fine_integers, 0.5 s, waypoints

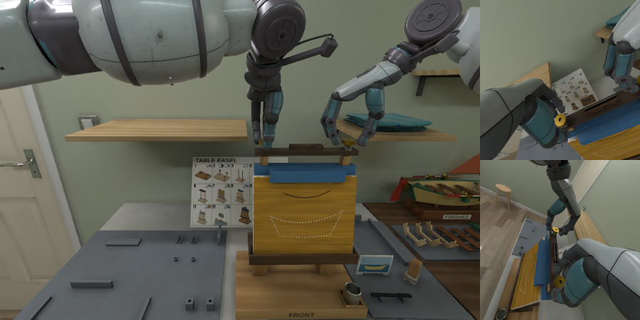R 757 -261 1258, 1 -2 -100, 40 92 -2, 34, tips 21 31 154, 34 86 155, 9 85 154. L 756 -58 1254, 2 -1 -100, -99 -12 -1, 34, tips 22 -31 153, 34 -86 154, 9 -85 155. Base. Head 0 20. Camera 242 0 1388, 94 0 -34, 0 -100 0
75738,-26075,125808,6392,30654,-284,3444,2086,3064,15358,3390,8552,15488,939,8544,15442,75639,-5838,125419,-23458,20869,-299,3442,2178,-3070,15288,3375,-8590,15437,943,-8512,15460,0,0,0,7,3503

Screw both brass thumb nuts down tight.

75853,-26026,125903,-5521,30906,-316,744,2178,4093,15185,3293,7670,15393,940,7710,15374,75602,-5950,125465,-29497,10599,-338,732,2141,-3588,15302,3297,-7938,15463,943,-7977,15475,0,6,0,-17,3513
